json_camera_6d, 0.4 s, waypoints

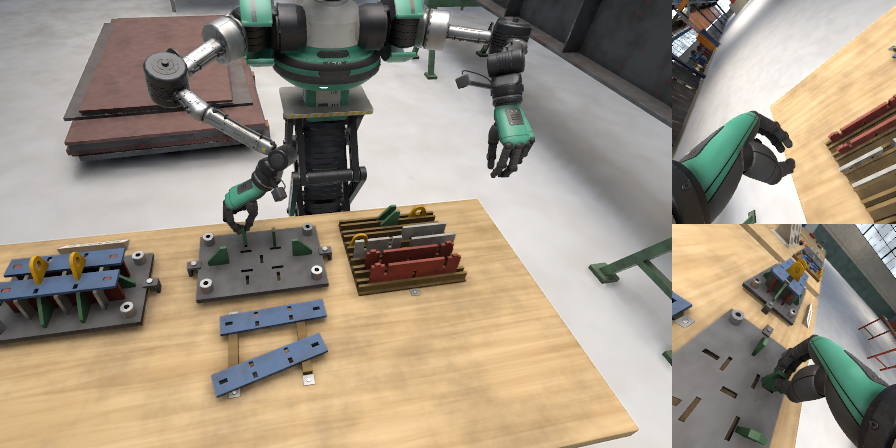R -236 8 1012, -8 73 68, -98 8 -20, 3, tips 14 39 124, 24 56 125, 6 57 125, -10 43 56, -22 42 51. L 359 -127 905, -4 73 68, -20 -68 71, 15, tips 15 -32 124, 23 -62 125, 6 -62 125, -10 -40 66, -22 -39 60. Base. Camera 794, 4 -73 -68
{"right": {"position": [-0.236, 0.008, 1.012], "rotation": [0.202, 0.680, -0.705, -0.976, 0.080, -0.202], "gripper": 0.003, "thumb": [0.014, 0.039, 0.124], "index": [0.024, 0.056, 0.125], "middle": [0.006, 0.057, 0.125], "ring": [-0.010, 0.043, 0.056], "little": [-0.022, 0.042, 0.051]}, "left": {"position": [0.359, -0.127, 0.905], "rotation": [-0.979, 0.110, -0.171, -0.199, -0.677, 0.708], "gripper": 0.015, "thumb": [0.015, -0.032, 0.124], "index": [0.023, -0.062, 0.125], "middle": [0.006, -0.062, 0.125], "ring": [-0.010, -0.040, 0.066], "little": [-0.022, -0.039, 0.060]}, "base": [0.000, 0.000, 0.000]}

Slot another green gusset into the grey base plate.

{"right": {"position": [-0.236, 0.010, 1.015], "rotation": [0.192, 0.693, -0.695, -0.977, 0.068, -0.202], "gripper": 0.000, "thumb": [0.016, 0.053, 0.119], "index": [0.022, 0.050, 0.123], "middle": [0.006, 0.049, 0.122], "ring": [-0.010, 0.043, 0.056], "little": [-0.022, 0.042, 0.051]}, "left": {"position": [0.359, -0.127, 0.905], "rotation": [-0.979, 0.110, -0.171, -0.200, -0.677, 0.709], "gripper": 0.016, "thumb": [0.015, -0.032, 0.124], "index": [0.023, -0.061, 0.125], "middle": [0.006, -0.062, 0.125], "ring": [-0.010, -0.040, 0.066], "little": [-0.021, -0.039, 0.060]}, "base": [0.000, 0.000, 0.000]}
